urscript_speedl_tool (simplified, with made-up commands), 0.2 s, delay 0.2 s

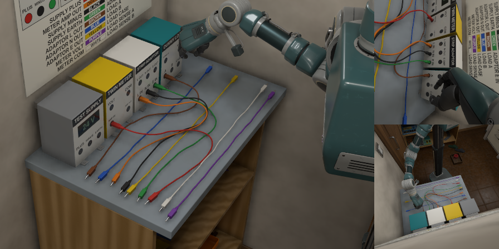R 72 984 1519, -5 84 54, -95 13 -28, 7, tips 16 31 124, 16 64 125, 7 42 72, -10 40 65, -22 39 58. Base. Camera 1104, 4 63 77, 100 -6 0

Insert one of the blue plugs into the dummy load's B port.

speedl(in_tool([-0.079, -0.069, 0.085, 0.44, -0.02, 1.02]), a=5)
rq_move(236)
set_thumb([0.000, 0.000, 0.000])
set_index([0.000, 0.000, 0.000])
set_middle([0.000, 0.000, 0.000])
set_ring([0.000, 0.000, 0.000])
set_little([0.000, 0.000, 0.000])
set_base([0.000, 0.000, 0.00])
